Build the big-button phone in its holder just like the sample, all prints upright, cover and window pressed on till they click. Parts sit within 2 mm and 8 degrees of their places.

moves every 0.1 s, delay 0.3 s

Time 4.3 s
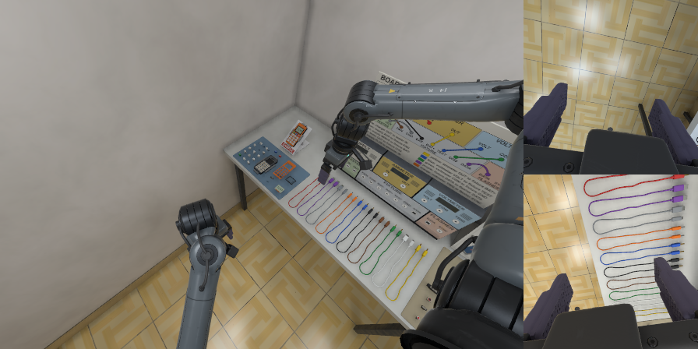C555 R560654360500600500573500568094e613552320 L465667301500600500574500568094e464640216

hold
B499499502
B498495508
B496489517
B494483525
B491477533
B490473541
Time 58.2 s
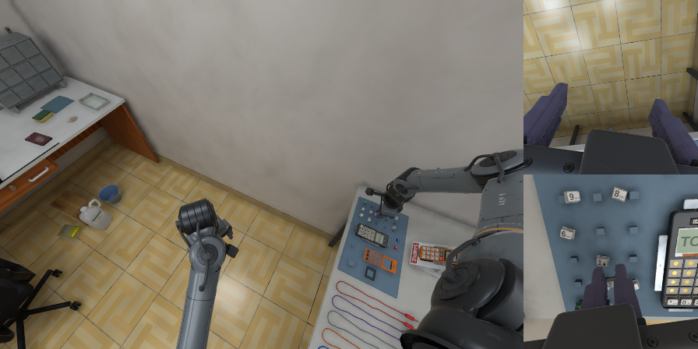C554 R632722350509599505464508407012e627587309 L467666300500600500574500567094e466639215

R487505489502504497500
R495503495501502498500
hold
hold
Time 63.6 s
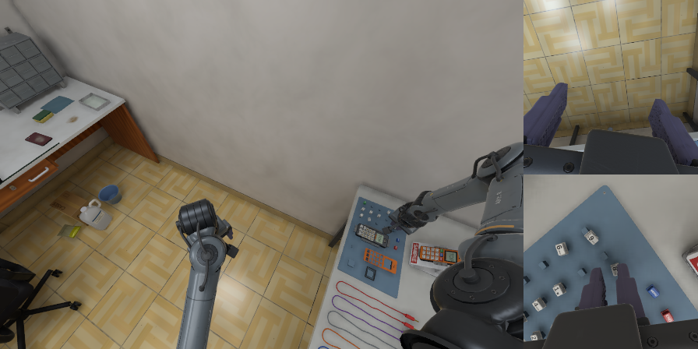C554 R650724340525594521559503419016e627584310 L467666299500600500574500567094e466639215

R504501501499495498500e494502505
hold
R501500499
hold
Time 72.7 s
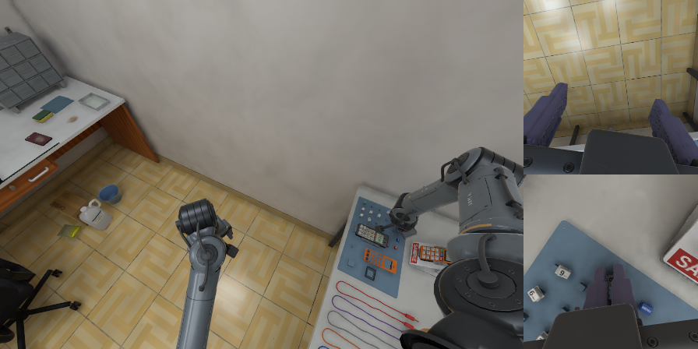C554 R657728336548586514528500404008e618593315 L467666299500600500574500567094e466639215

hold
R499497500
R499493500
R501489501
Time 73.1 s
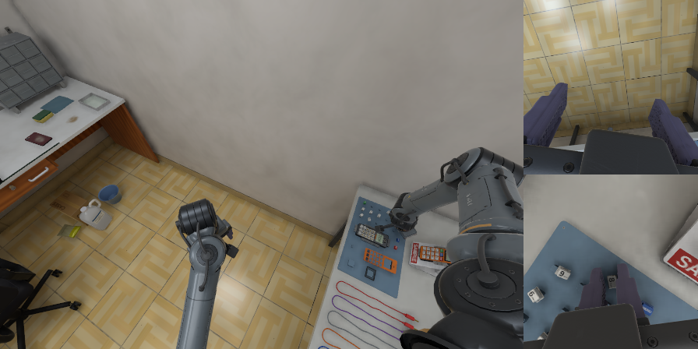C554 R657728336548586514527500404016e618593315 L467666299500600500574500567094e466639215

R502488500500501500504
R500492499501505502500
R499497499502511504500
R500500498502515505500
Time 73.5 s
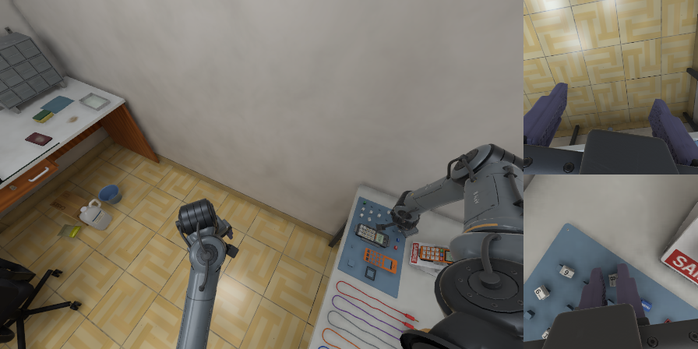C554 R657725336548586514527500404016e620590314 L467666300500600500574500567094e466639215

R501500498503516505500
R501499498503517505500
R500499498503518506500
R500500499503517506500
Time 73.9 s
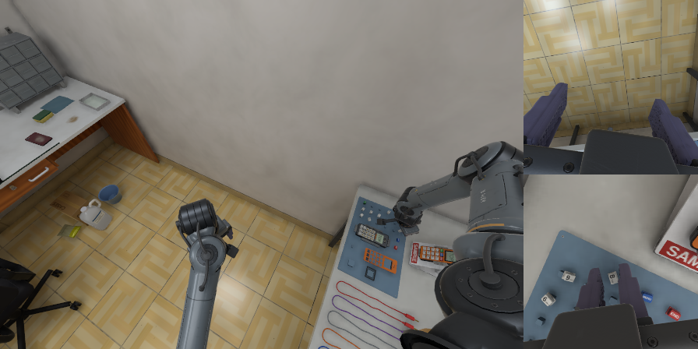C554 R657724335545589508510504401020e622588313 L467666300500600500574500567094e466639215

R500501498503517506500
R500500498503517506500
R500500499503517506500
R500500499503517506500
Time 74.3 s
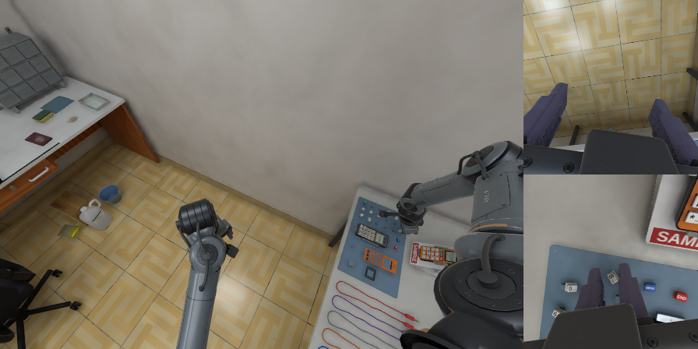C554 R657723335538592501483509402020e623587313 L467666299500600500574500567094e466639215

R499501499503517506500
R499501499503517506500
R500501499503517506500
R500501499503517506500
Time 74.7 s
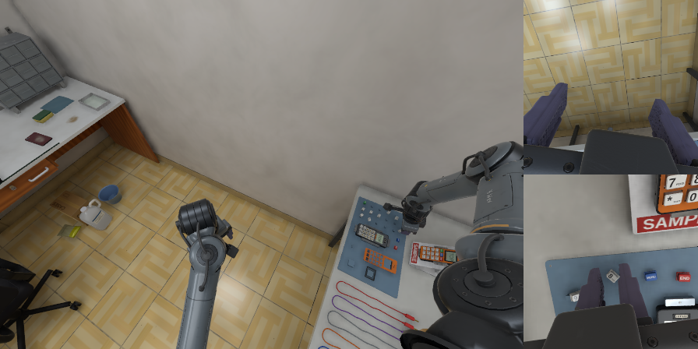C554 R657723334529596497456511411020e624586312 L467666299500600500574500567094e466639215

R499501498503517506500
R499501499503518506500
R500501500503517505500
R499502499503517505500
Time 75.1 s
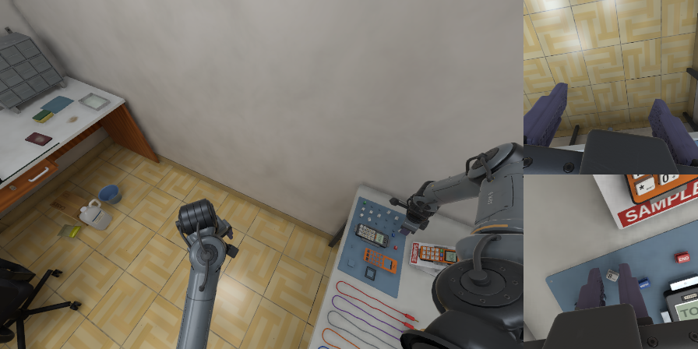C554 R657724334519598495433509426020e625586311 L467666299500600500574500567094e466639215

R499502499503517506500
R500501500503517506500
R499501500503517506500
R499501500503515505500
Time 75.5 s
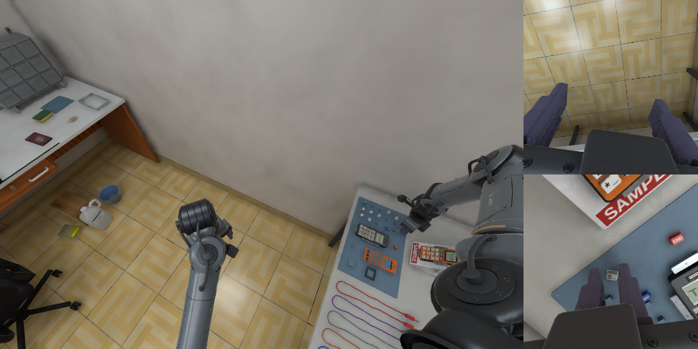C554 R656725333510599496415506447020e626587310 L467666299500600500574500567094e466639215

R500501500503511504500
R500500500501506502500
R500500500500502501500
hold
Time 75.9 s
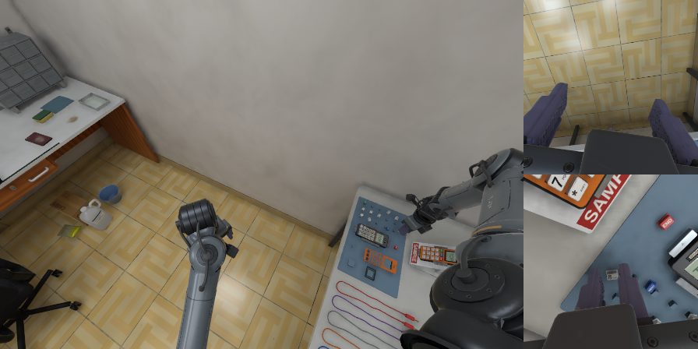C554 R656725333501600499405501469020e627588309 L467666299500600500574500567094e466639215

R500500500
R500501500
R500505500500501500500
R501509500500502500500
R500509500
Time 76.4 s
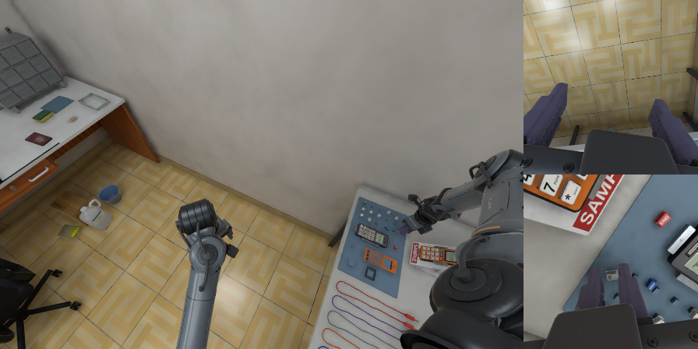C554 R656725333500600499404499472020e627588309 L467666299500600500574500567094e466639215

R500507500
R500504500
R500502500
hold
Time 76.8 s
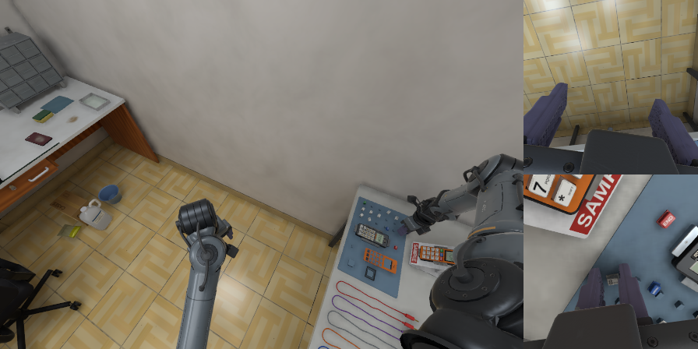C554 R656728333499600499403499474020e626592308 L467666299500600500574500567094e466639215

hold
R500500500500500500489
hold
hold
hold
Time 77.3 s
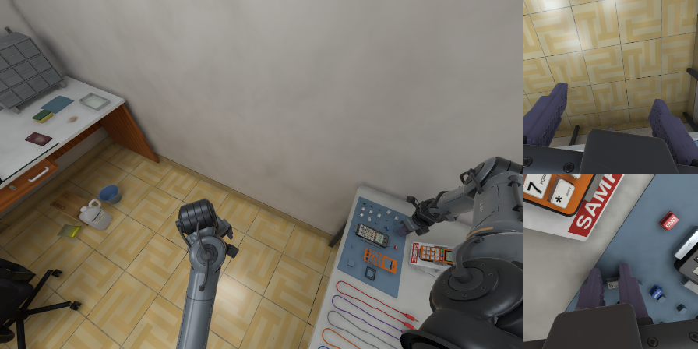C554 R656729333500600499403499474020e625593308 L467666299500600500574500567094e466639215

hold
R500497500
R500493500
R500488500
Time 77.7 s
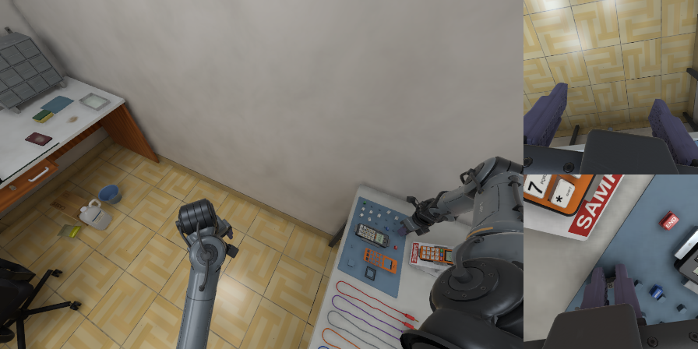C554 R656729333500600499403499474013e625593308 L467666299500600500574500567094e466639215

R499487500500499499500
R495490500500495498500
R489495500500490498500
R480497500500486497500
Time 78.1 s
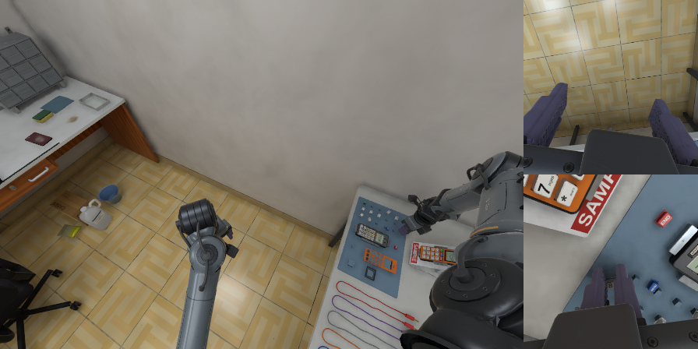C554 R656726333500600500403500474013e626590309 L467666299500600500574500567094e466639215

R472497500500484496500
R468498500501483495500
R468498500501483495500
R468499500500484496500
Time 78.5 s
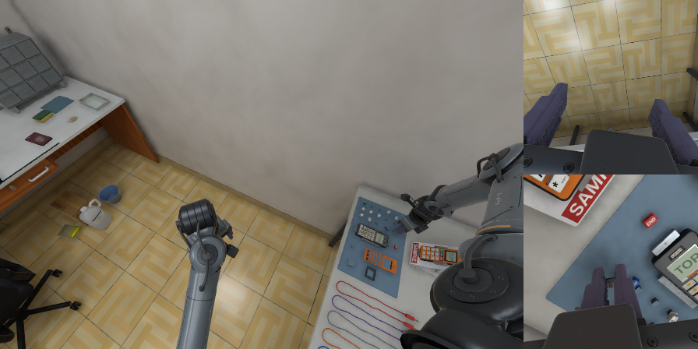C554 R649723333504600500409504458013e628584309 L467666299500600500574500567094e466639215

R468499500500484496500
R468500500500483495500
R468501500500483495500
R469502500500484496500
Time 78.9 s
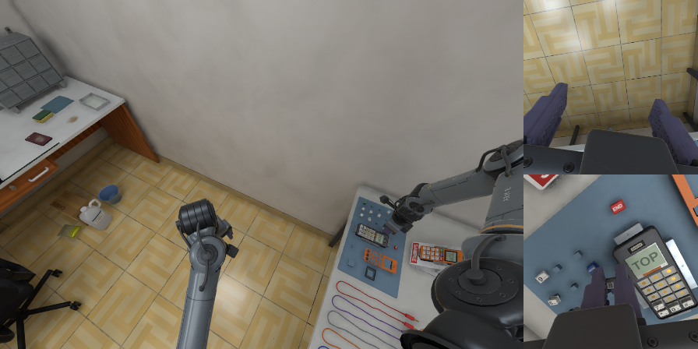C554 R635722333511599503424510436013e628581310 L467666300500600500574500567094e466639215

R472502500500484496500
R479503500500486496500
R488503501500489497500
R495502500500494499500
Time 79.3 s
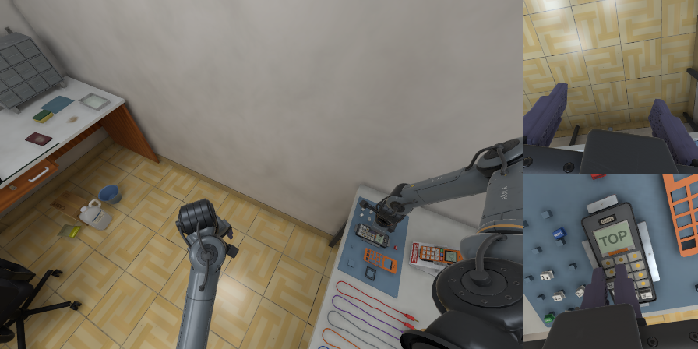C554 R621723333516598507444515419013e626582311 L467666299500600500574500567094e466639215

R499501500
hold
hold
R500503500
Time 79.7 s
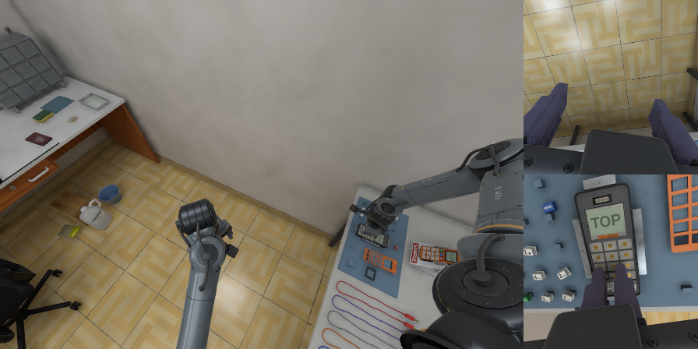C554 R616724334519598509456517412013e624584312 L467666299500600500574500567094e466639215

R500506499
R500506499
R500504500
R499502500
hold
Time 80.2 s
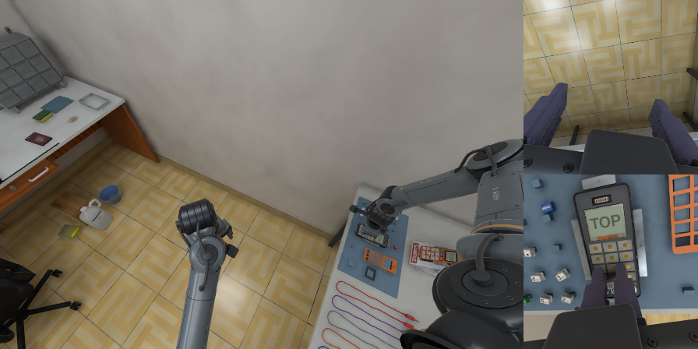C554 R616725334519598509456517412013e623586313 L467666299500600500574500567094e466639215

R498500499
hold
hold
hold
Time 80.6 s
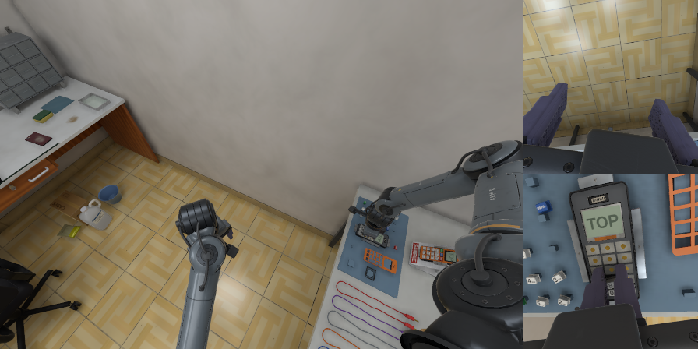C554 R616726333519598509456517412013e623587313 L467666299500600500574500567094e466639215

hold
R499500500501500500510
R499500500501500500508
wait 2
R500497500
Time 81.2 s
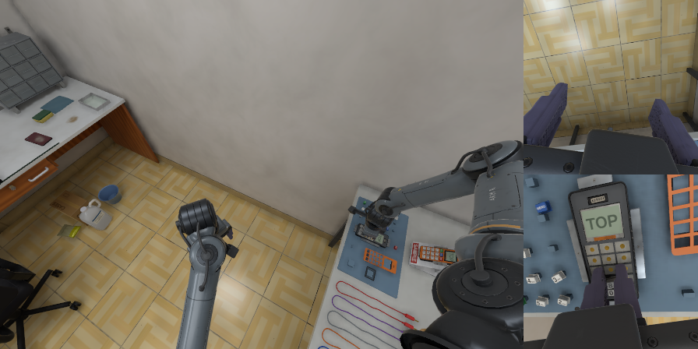C554 R616726333519598510456517412013e623587313 L467666299500600500574500567094e466639215

R501493500
R502493501501503501500
R504496502504508503500
R508498504506512504495
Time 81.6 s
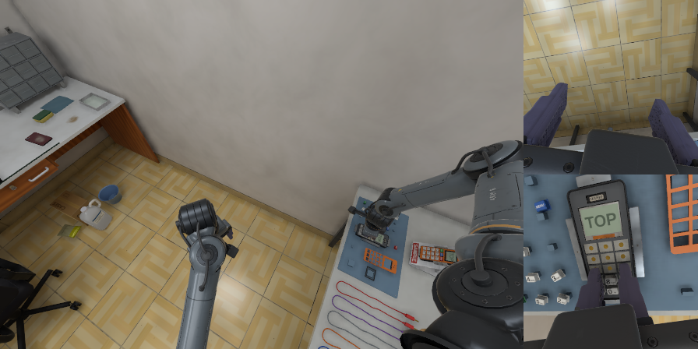C554 R616726333519598510456518412021e623586313 L467666299500600500574500567094e466639215

R513498506508514504500
R516498508509515504500
R517498508509516505500
R517497508509516505500
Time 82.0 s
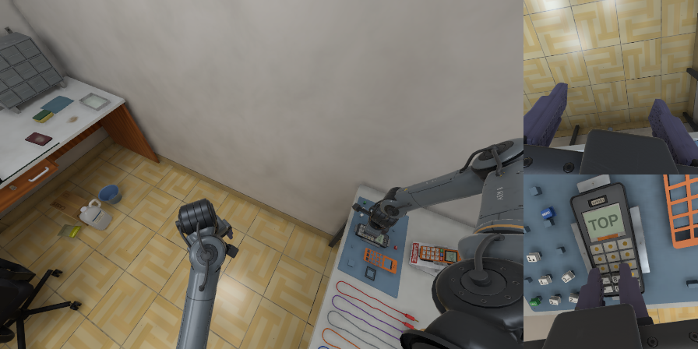C554 R618724334517598513446520419021e625583312 L467666299500600500574500567094e466639215

R517497507508516505500
R517498507508516505500
R517498508509515505500
R518498508509515505500
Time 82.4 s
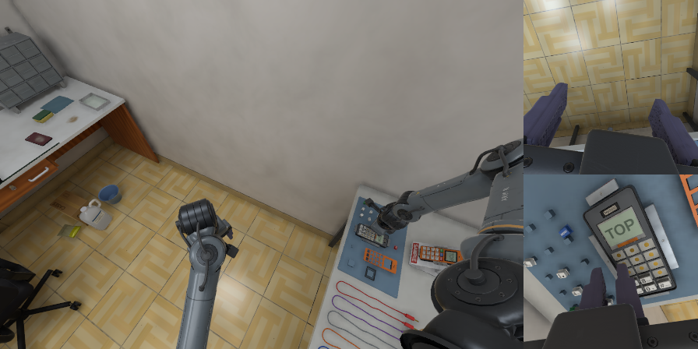C554 R625723338514596523426526437016e627581310 L467666299500600500574500567094e466639215

R518499508509516505500
R518499508509516505500
R517499508509516505500
R517500508509516505500
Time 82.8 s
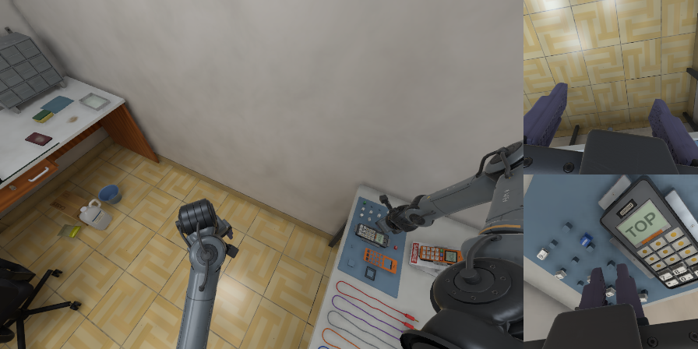C554 R633722341514594532412526461016e628581309 L467666299500600500574500567094e466639215

R517501507509515505500
R518501507509515504500
R518500507509516504500
R518500508509516505500e496509502
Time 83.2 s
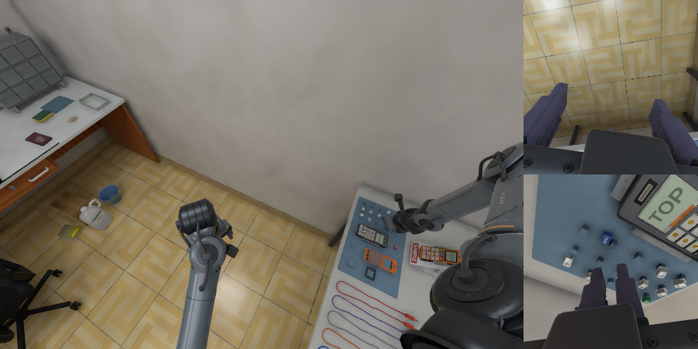C554 R641721345516590541403522488016e628583309 L467666300500600500574500567094e466639215

R518500507508516505500
R517500508509516505500
R518501506509516504500
R514501505508514504500
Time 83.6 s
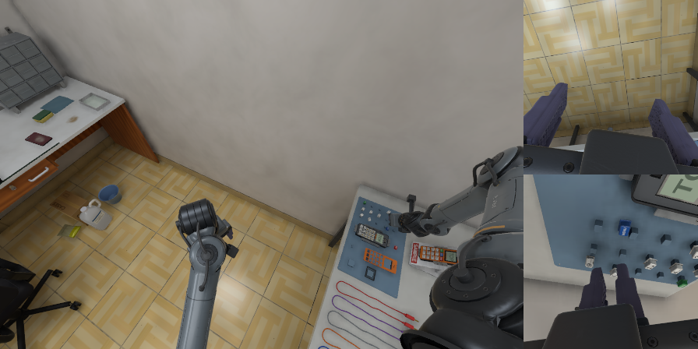C554 R649722348520585549402515514016e627587309 L467666299500600500574500567094e466639215

R509501504507512504500
R505501502504508502500
R502500501502504501500
hold
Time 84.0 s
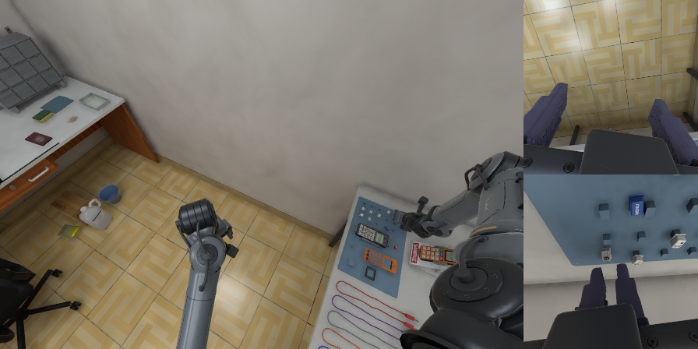C554 R656722351527580554408505538016e626590309 L467666299500600500574500567094e466639215

hold
hold
R499503500494498502500
R499506501490497504500
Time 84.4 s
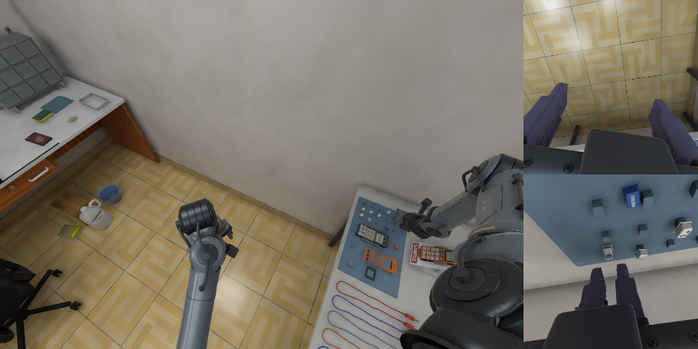C554 R657722352529578555411501546016e626591308 L467666299500600500574500567094e466639215

R500506501493498503500
R500508500
R500509499
R500507500
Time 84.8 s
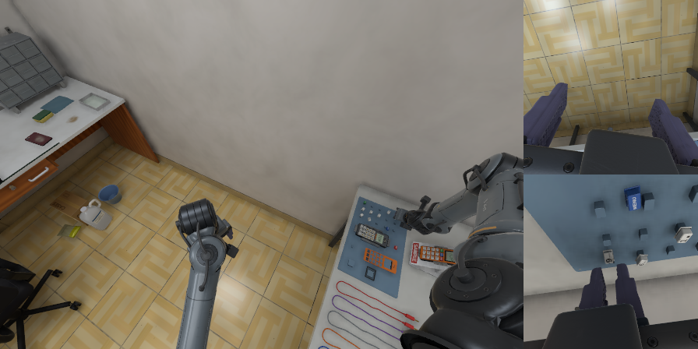C554 R657723352525583549410501543016e626591309 L467666300500600500574500567094e466639215

R500505500
R500503500
hold
hold
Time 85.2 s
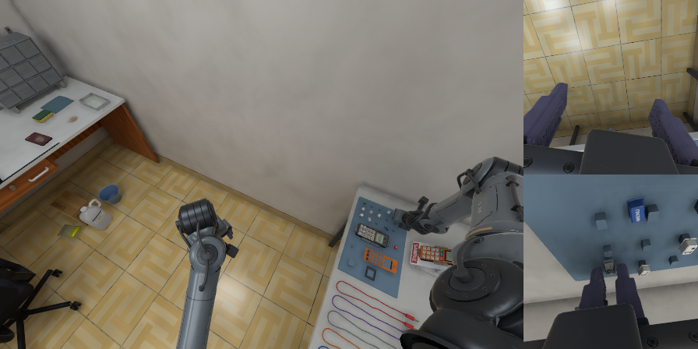C554 R657727352524584548410501543016e625594309 L467666299500600500574500567094e466639215

R500500500500500500492
hold
hold
hold
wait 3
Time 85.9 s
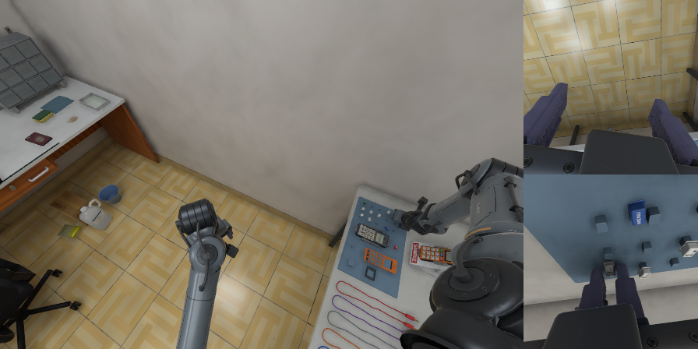C554 R657727352524584548410501543016e624595309 L467666299500600500574500567094e466639215

R500500500500500500497
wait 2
R500496500
R500492500
R501488500
R501487500499500501500
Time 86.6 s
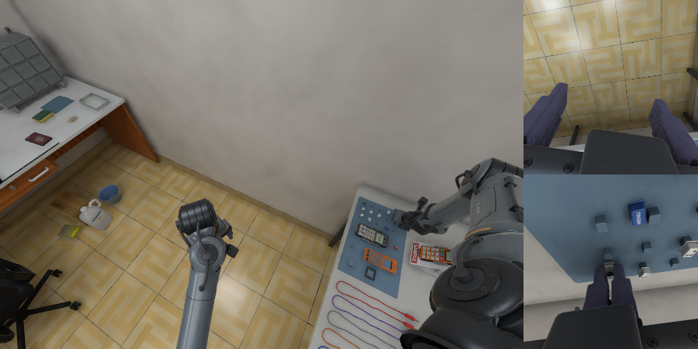C554 R657727352524584548410501543008e624595309 L467666299500600500574500567094e466639215

R500491497495501503500
R499496494491501505500
R499499491488501506500
R500500487486501507500
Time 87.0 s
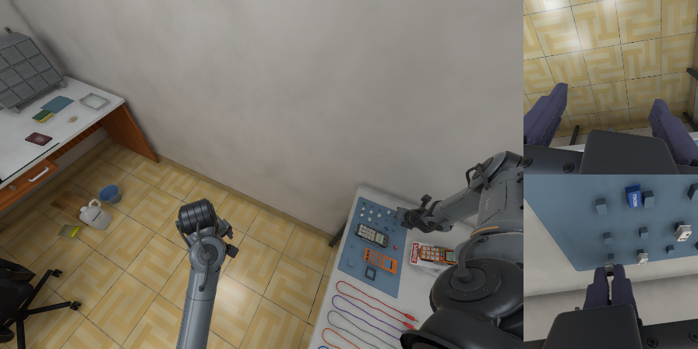C554 R657722351523585547410501543008e626590309 L467666299500600500574500567094e466639215

R501501485485501508500
R501502484485501508500
R500503485485501508500
R499504486485502508500
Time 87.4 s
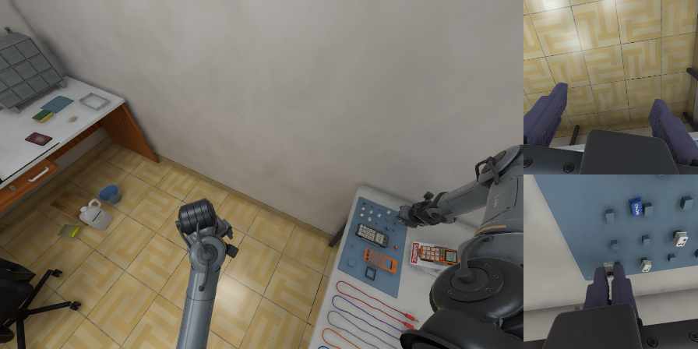C554 R657722347515594529410501544008e628585309 L467666299500600500574500567094e466639215

R499505489487501506500
R499505493490501505500
R499503497494501503500
hold
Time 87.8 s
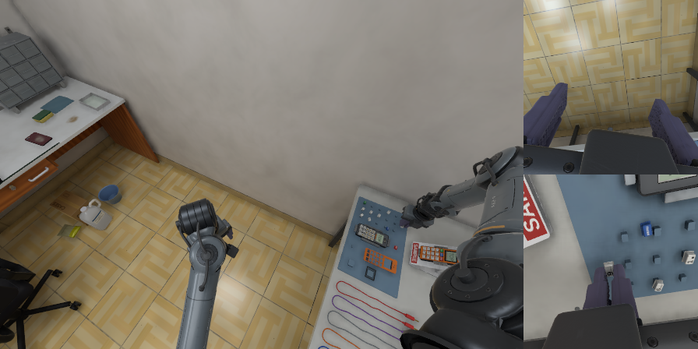C554 R657723340504600507411500546008e627586309 L467666299500600500574500567094e466639215

R500500500
hold
hold
hold
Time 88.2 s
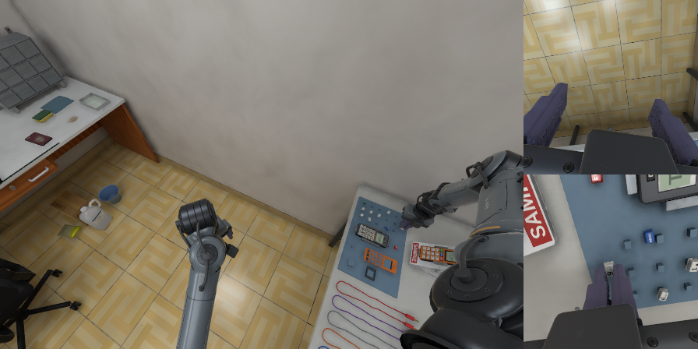C554 R657724339500600500412500547008e626590309 L467666300500600500574500567094e466639215

R501506500
R501511500
R499511499
R499508500
R501505501
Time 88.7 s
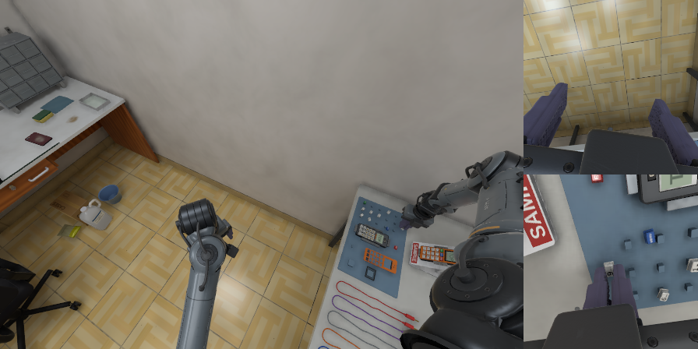C554 R657725339500600500412500547008e626591309 L467666300500600500574500567094e466639215

R500503500500500500508
hold
hold
hold
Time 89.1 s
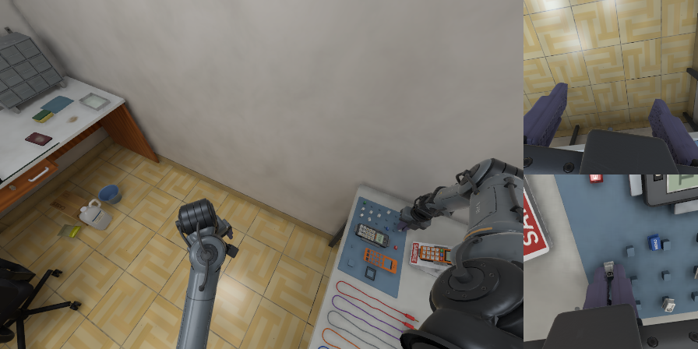C554 R657729339500600500412500547008e624596309 L467666299500600500574500567094e466639215

hold
hold
hold
hold
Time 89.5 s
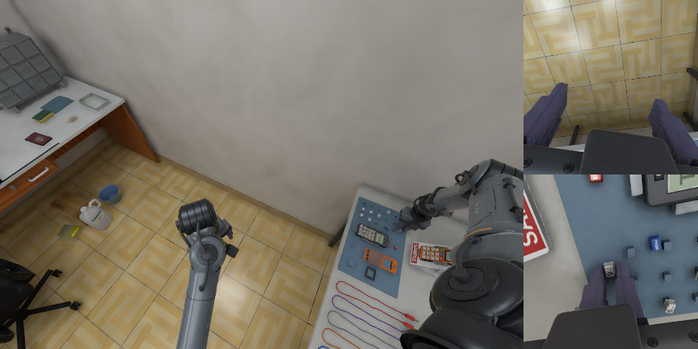C554 R657730339500600500412500547016e624596309 L467666299500600500574500567094e466639215

R500497500
R500494500
R501491501
R500490500500499500504
R500492500500494500500
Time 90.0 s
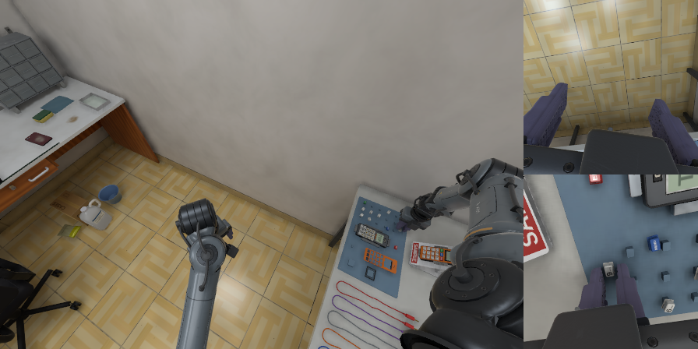C554 R657729339500600500412500547016e624595309 L467666299500600500574500567094e466639215

R500497499500488500500
R500499499500485500500
R500500498500483500500
R501500499500483500500
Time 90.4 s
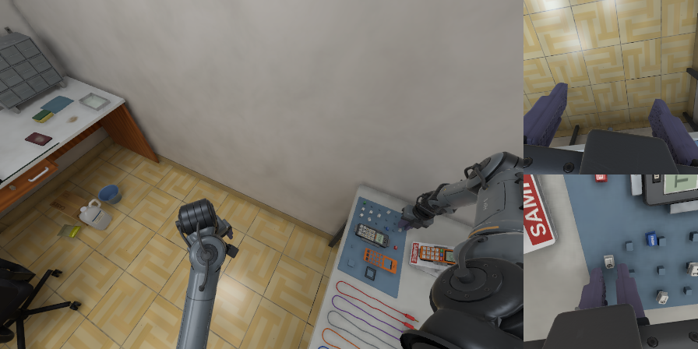C554 R657725339500600500409500541016e626591309 L467666300500600500574500567094e466639215

R500500499500483500500
R500499499500482500500
R500499499500482500500
R501500499500482500500
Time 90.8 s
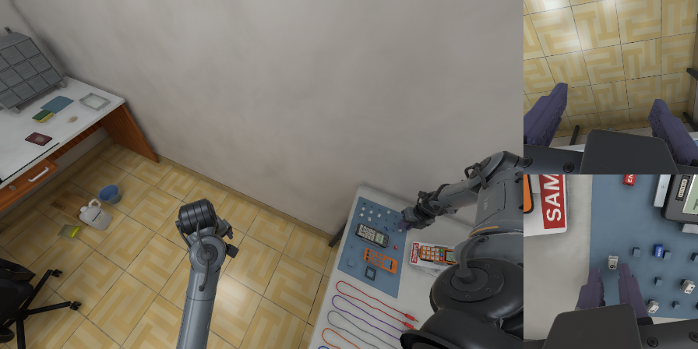C554 R657725338500600500401500517020e626590309 L467666299500600500574500567094e466639215

R501500498500482500500
R500500498500483500500
R500500499500483500500e497501503
R500500499500482500500
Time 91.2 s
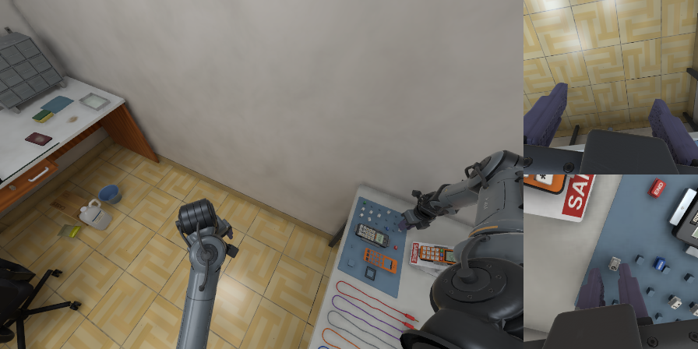C554 R657725338500600500401500488020e626590309 L467666299500600500574500567094e466639215

R500500499500482500500
R501500498500483500500
R500500499500483500500
R500500499500483500500
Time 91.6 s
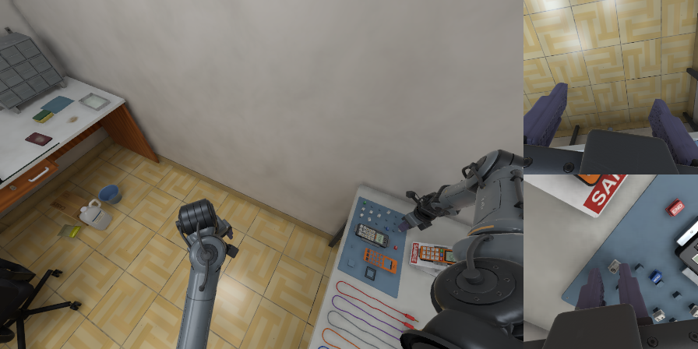C554 R657725337500600500408500462020e625590310 L467666300500600500574500567094e466639215

R501500499500482500500
R501500498500482500500
R500500498500483500500
R500500499500483500500
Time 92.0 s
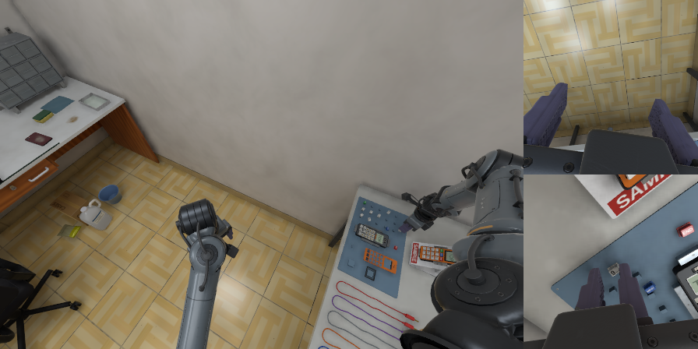C554 R657725337500600500421500438020e625590310 L467666299500600500574500567094e466639215

R500500499500483500500e504500497
R500500499500485500500
R502500499500488500500
R499501501500493501500
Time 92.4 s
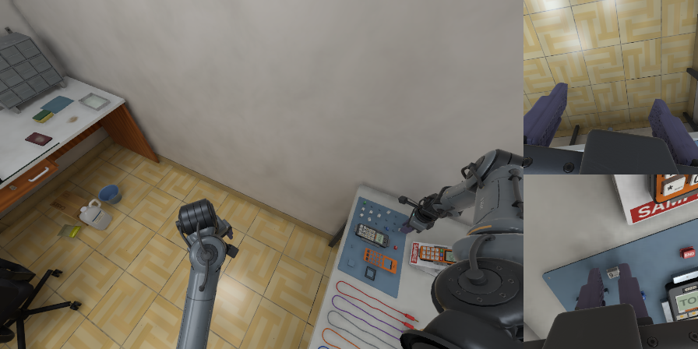C554 R657725336500600500441500419020e625590310 L467666299500600500574500567094e466639215

hold
hold
hold
R501504500500501499500
